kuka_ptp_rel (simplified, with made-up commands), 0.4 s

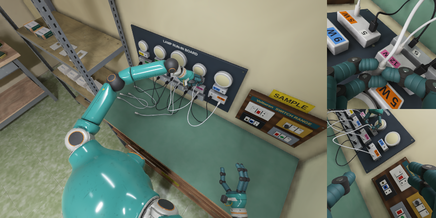R joints 50 130 -87 131 68 66 44, 381 -367 259, 80 60 7, 27 -46 85, 79, tips 0 -48 146, 12 47 147, -12 48 147. L joints 115 43 -72 66 92 -60 -10, 701 -1 283, 48 -42 -77, -33 72 -60, 0, tips 0 9 129, 12 -12 131, -12 1 128. Torso joints 434. Base. Camera 93 -286 1024, 40 39 -83, 61 -79 -7

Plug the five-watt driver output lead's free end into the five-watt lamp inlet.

R: GRIP(79.5)
L: PTP_REL {A1 0.01, A2 -1.04, A3 0.23, A4 -2.21, A5 0.31, A6 -0.13, A7 -1.40}
